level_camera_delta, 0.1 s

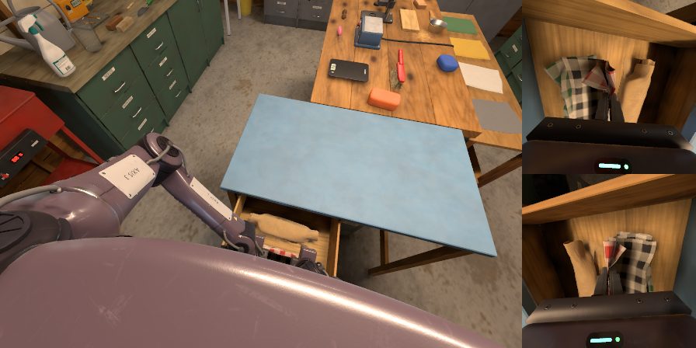R 147 813 132, 9 93 37, -25 38 -89, 3. L -14 813 177, 9 92 37, 24 -38 89, 3. Base. Camera 1619, 0 86 52, 100 0 0

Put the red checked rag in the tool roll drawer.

R498506492494500501497 L498506491494500501497 B500500500
